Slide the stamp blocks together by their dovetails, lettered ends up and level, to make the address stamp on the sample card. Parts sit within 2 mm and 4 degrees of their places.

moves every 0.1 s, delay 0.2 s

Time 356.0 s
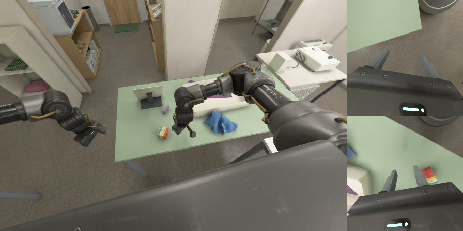C556 R516676336498599516428510432044e571584341 L403664315500600500468500405084e363566280 E486556

R554503494507519505500e554502487
R557503495506519505500e562505479
R559502497505519506500e569503471
R561502499505518506500e575500463
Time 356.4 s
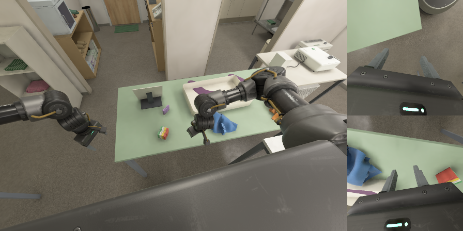C556 R537677333497597526412510454044e592586335 L403664315500600500468500405084e362566280 E486556

R562502502505516505500e574493458
R562503504504514505500e572488452
R560502506503512505500e566483450
R554502506502510504500
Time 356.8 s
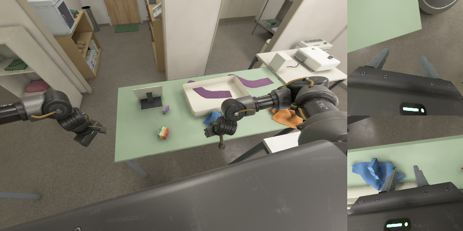C556 R560678334497595532403505475044e620584320 L403664315500600500468500405084e362566280 E486556

R544501506502508504500
R532501505502506503500
R521500503501504502500
R511500502
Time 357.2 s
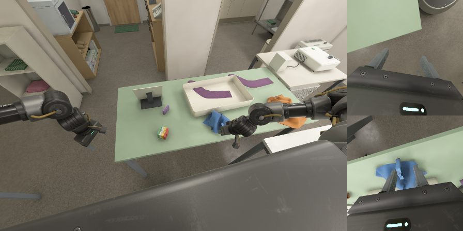C556 R578679336496594535401501487044e636578305 L403664315500600500468500405084e362566280 E486556

hold
R500500500
hold
hold
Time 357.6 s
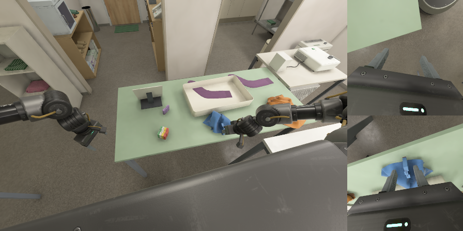C556 R581679336496593535401500489044e638577303 L403664315500600500468500405084e362566280 E486556

hold
R499506501
R499513503
R499521506
R500524508
R499521507
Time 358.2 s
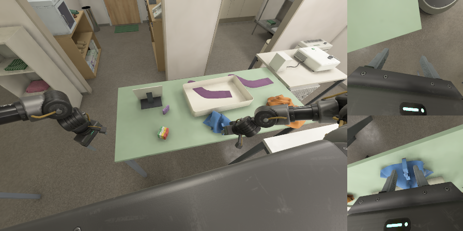C556 R581683337496593535401500489044e636580304 L403664315500600500468500405084e363566280 E486556

R500515505
R500507503
R500502501
hold
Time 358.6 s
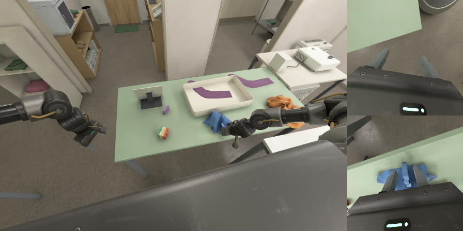C556 R581690339496594535401500489044e634584305 L403664315500600500468500405084e362566280 E486556

R500500500501500500460
R500500500501500500460
R500500499500500500460
R500500500500500500472
R500500500
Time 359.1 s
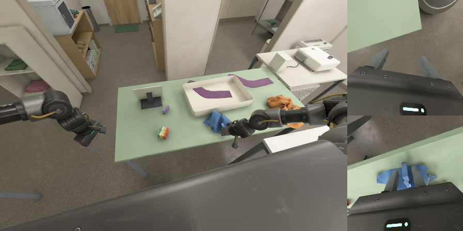C556 R580690340496593536401500489021e634584305 L403664315500600500468500405084e362566280 E486556

hold
hold
hold
R500495494
R498491487
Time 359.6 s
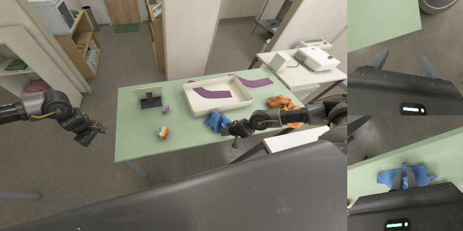C556 R580690340496593536401500489012e634584305 L403664315500600500468500405084e362566280 E486556

R487487482500499500500e500496502
R472488481500497500500
R457491486500495500500
R448495491499495500500
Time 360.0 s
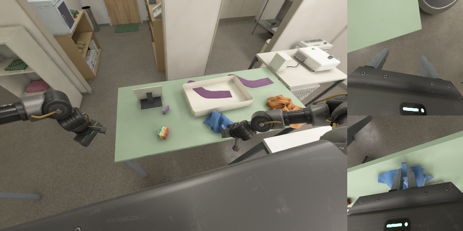C556 R576686334495593536401500487012e634583306 L403664315500600500468500405084e362566280 E486556

R444497496499494500500e459519534
R443498498500494500500e451518537
R444499502500493500500
R444500504500493500500
